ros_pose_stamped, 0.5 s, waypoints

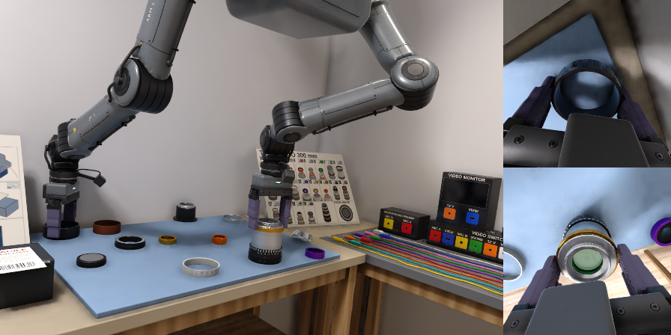R 67 -51 105, 0 0 -100, -21 -98 0, 81. L 455 314 32, 0 0 -100, 77 -63 0, 84. Base. Camera -604 655 334, 73 -68 -10, -68 -73 9
right_pose: {position: {x: 0.0667, y: -0.0514, z: 0.1053}, orientation: {x: 0.995, y: -0.104, z: 0.000, w: 0.001}}
right_gripper: {position: 0.0808}
left_pose: {position: {x: 0.4555, y: 0.3140, z: 0.0318}, orientation: {x: -0.904, y: -0.428, z: 0.001, w: 0.001}}
left_gripper: {position: 0.0844}
base: {forward: 0.0000, left: 0.0000, turn_left: 0.000}

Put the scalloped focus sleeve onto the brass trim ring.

right_pose: {position: {x: 0.0666, y: -0.0515, z: 0.0664}, orientation: {x: 0.995, y: -0.102, z: 0.002, w: 0.000}}
right_gripper: {position: 0.0679}
left_pose: {position: {x: 0.4557, y: 0.3140, z: 0.0322}, orientation: {x: -0.904, y: -0.428, z: 0.002, w: 0.003}}
left_gripper: {position: 0.0706}
